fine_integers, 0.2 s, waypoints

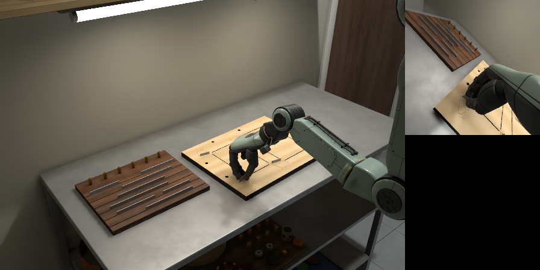R 503 66 38, 0 -1 -100, 96 29 0, 1, tips 19 45 148, 31 65 150, 8 66 149, -14 51 67. Camera -299 771 798, 71 -49 -50, -57 -82 -1
50332,6609,3786,18621,25222,-61,107,1940,4532,14830,3105,6506,14983,778,6591,14895,-1357,5129,6738

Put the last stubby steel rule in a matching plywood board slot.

50338,6605,3850,18674,25293,-65,1594,1937,3802,14834,3104,7411,14982,779,7211,14900,-1356,4864,7518
